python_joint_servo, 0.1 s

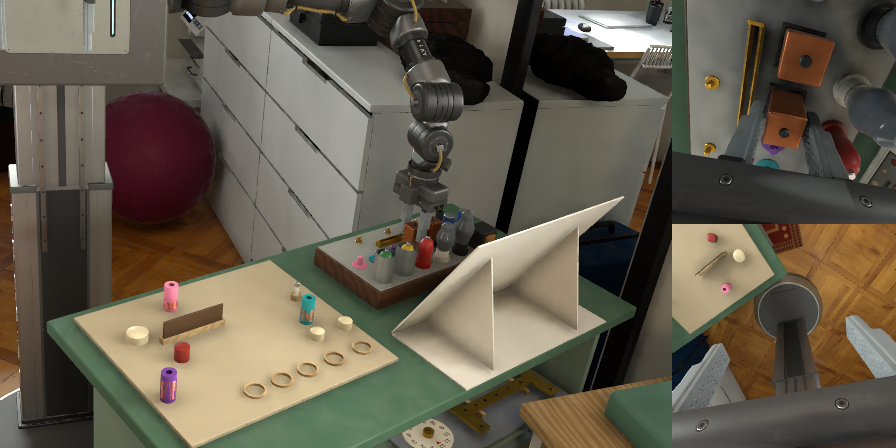R joints 130 11 -86 112 -84 41 -165, 383 -53 509, 0 0 -100, 0 -100 0, 110. L joints 75 89 -112 88 -54 0 20, 289 673 87, 0 0 -100, 94 35 0, 36. Torso joints 894. Base. Camera 1734 -133 925, -82 36 -46, 34 93 12
right.servo_j([2.270, 0.187, -1.500, 1.962, -1.463, 0.709, -2.872])
right.gripper.move(0.110)
left.servo_j([1.316, 1.550, -1.947, 1.543, -0.944, 0.008, 0.352])
left.gripper.move(0.036)
torso.move(0.894)
base.move(0.000, 0.000, 0.000)

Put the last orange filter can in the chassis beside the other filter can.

right.servo_j([2.271, 0.187, -1.499, 1.964, -1.463, 0.709, -2.870])
left.servo_j([1.314, 1.550, -1.948, 1.543, -0.939, 0.008, 0.350])
left.gripper.move(0.042)
